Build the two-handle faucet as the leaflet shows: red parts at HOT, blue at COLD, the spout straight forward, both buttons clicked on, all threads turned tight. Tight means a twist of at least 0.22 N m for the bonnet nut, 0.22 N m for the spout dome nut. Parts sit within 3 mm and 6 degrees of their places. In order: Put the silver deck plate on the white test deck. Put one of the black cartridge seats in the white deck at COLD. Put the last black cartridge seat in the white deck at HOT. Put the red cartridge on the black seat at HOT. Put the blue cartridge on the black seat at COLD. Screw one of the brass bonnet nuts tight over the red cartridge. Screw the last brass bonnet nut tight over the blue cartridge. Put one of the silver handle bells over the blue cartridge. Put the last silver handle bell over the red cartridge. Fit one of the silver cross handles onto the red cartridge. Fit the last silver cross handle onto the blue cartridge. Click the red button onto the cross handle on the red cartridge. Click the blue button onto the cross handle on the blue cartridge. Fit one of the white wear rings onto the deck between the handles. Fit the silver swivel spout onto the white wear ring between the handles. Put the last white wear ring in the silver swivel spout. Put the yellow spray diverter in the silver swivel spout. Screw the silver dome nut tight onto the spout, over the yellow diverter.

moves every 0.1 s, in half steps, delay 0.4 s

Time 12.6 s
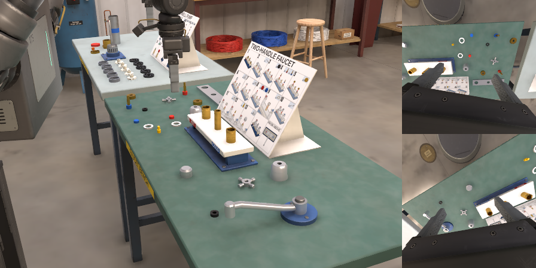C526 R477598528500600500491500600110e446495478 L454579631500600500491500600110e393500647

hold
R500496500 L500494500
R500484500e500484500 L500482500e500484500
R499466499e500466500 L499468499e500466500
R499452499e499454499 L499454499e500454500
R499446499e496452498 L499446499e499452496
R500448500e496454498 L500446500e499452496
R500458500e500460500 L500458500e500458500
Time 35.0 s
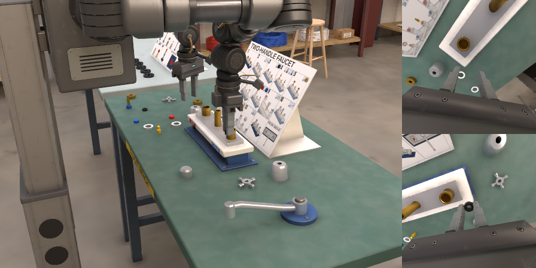C526 R514638538500600500526500404021e543543491 L485635603500600500434500425041e475538656

R500510500 L419536592500448500500
L420534594501448499500e343526545
L419538595500448500500e340524532
L423538594500448500500e356510517
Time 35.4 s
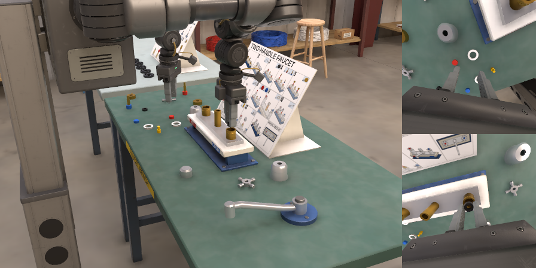C526 R517639551500600500535500406021e539542502 L466644626500600500472500404041e451544674

L429538586503452500500e379506507
L446536565503464500500e419504500
L467534538500478500500
L486526518500490500500
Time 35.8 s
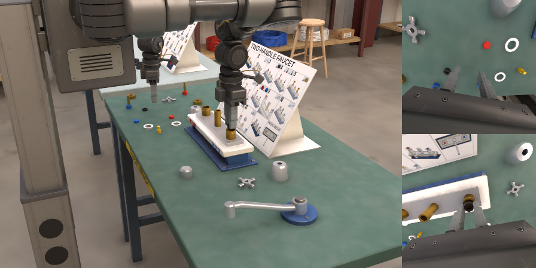C526 R517639551500600501535501406021e539543502 L449652647500600500511500401041e419549685

hold
hold
hold
hold
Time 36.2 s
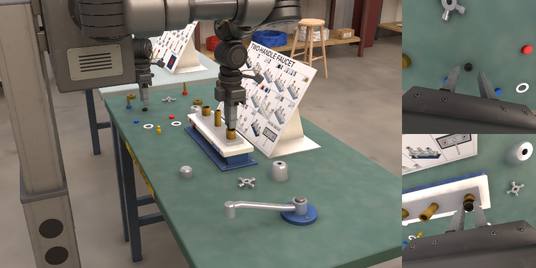C526 R517639551500600501535500406021e539543502 L439660659500600500534500406041e401550685

hold
R500504500 L500512497
R501508499 L502526496
R501512499 L500528497
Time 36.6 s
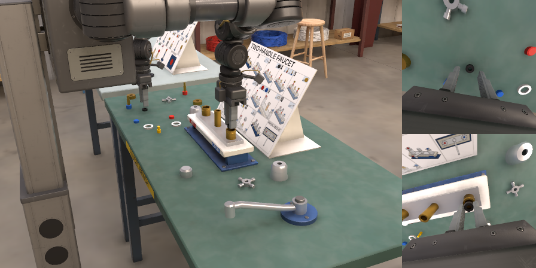C526 R517639551500600501535500406021e539543502 L439660659500600500534500406041e400550685

R500512500 L501520499
R499508499 L500510500
hold
hold
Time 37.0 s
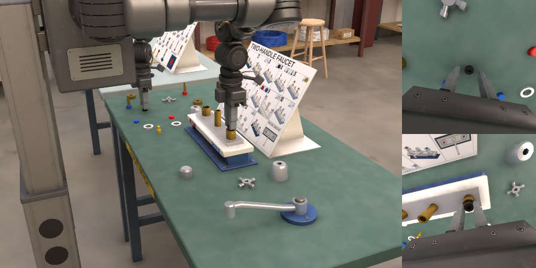C526 R517640551500600500535500406021e539544502 L439664658500600500534500406041e402551685

R500500500 L499500499500498500460
hold
L500500500500500500500
hold
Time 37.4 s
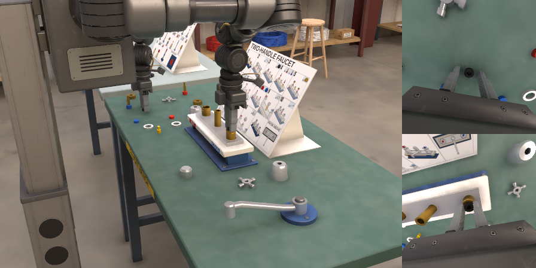C526 R517642551500600501535500406021e539545502 L439666659500600500534500406041e403553685

hold
hold
hold
hold
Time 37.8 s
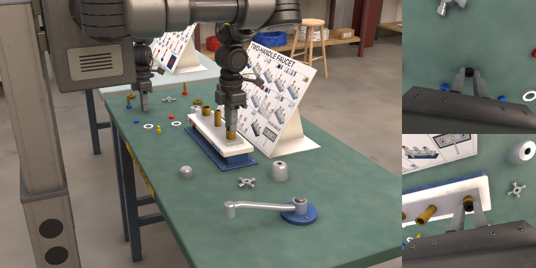C526 R517642551500600500535500406021e539545502 L439666658500600500535500406019e403553685

R500500500500500500510
R500500500500500500508
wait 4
R503492494 L506490495
R511478485 L513476485
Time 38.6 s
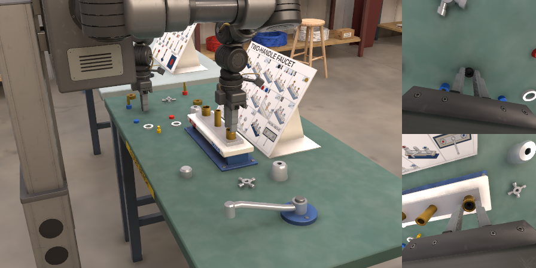C526 R517642551500600500535500406029e539545502 L439666659500600500535500406019e403553685

R527472467 L533464468
R550478442 L557456443
R565488422 L574454427e604498492
R572498416 L585456418e625494486
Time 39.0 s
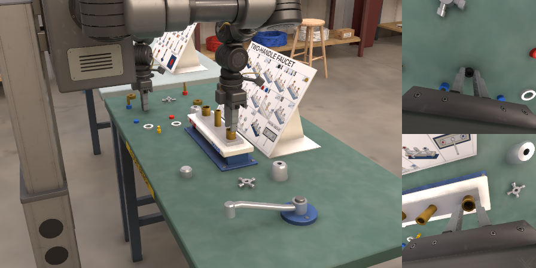C526 R517641551500600500535500406029e539545501 L440665658500600500535500406019e403553685

R572504416 L586458416e633490477
R569508416 L583458416e632490467
R566510418 L582458418e631480457
R566512418 L583458416
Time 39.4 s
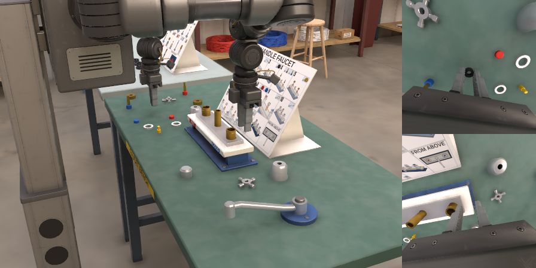C526 R528636538500600501535501406029e543540488 L452655646500600500535500406019e416552685

R568518420 L586458416
R565526422 L586460416
R551532440e496510460 L583462416
R530534465 L582466418
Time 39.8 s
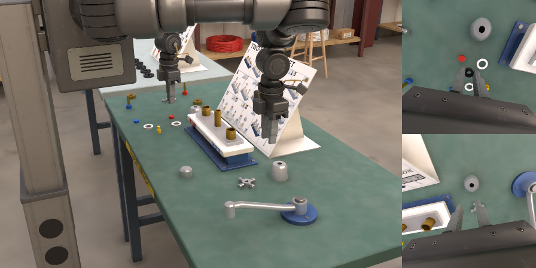C526 R543638520500600501535501406029e545539469 L470646628500600500535500406019e444549678

R512524486499500499500 L571480430
R502512496 L555494447499500499500e551492446
R499502501 L536508465
L516516482
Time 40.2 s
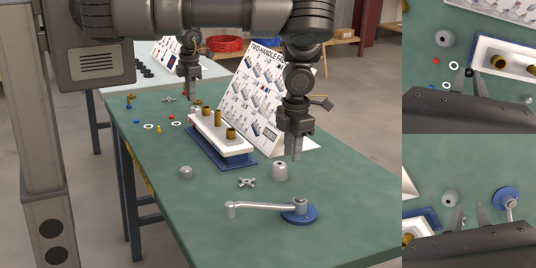C526 R555644506500600501535501406029e544541456 L488638610500600501535501406019e468544663

L505516493
L501508499
L501502501
hold
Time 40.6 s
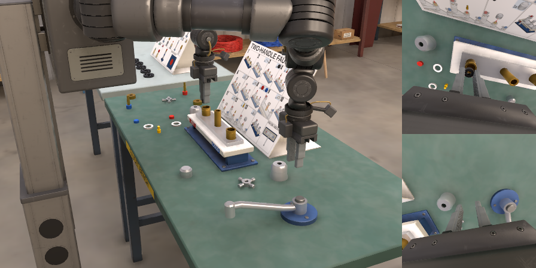C526 R556647505500600500535500406029e544543455 L499638599500600500535500406019e480542651

hold
L500504500
L500508500
L500512500
L499512501
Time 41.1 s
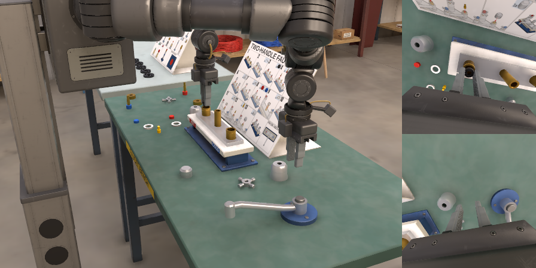C526 R556647505500600500535500406029e544543455 L499639599500600500535500406019e480544650

L499508501
hold
L500502500
hold
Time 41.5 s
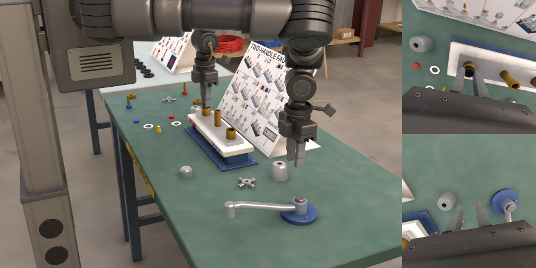C526 R556647505500600500535500406029e544543455 L499641599500600500535500406019e480545650

L500500500500500500510
L500500500500500500508
hold
hold
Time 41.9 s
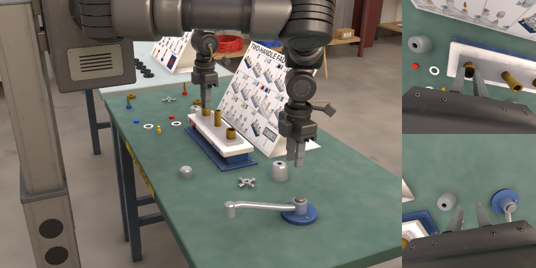C526 R556647505500600500535500406029e544543455 L499642599500600500535500406019e480546650

L499498501
L497486511
L494474527500500500505
L487474560
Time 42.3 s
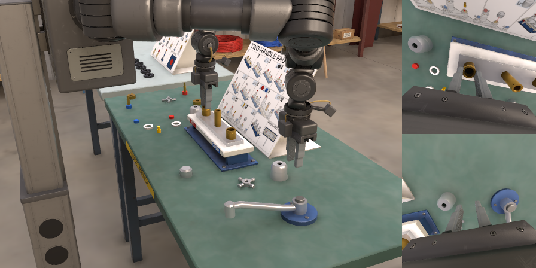C526 R556647505500600500535500406029e544543455 L499642599500600500535500406027e480546650

L480482591
L476492611
L474500618e416486571
L474504620
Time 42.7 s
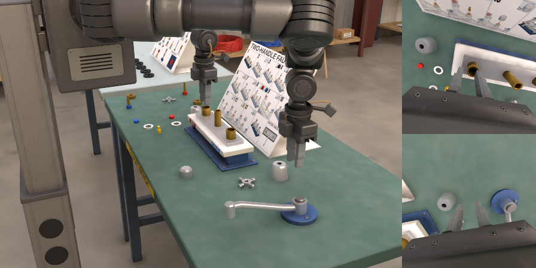C526 R556647505500600500535500406029e544543455 L498638603500600500535500406027e478544652

L476506619
L474508620
L474508620
L476508622e429496532
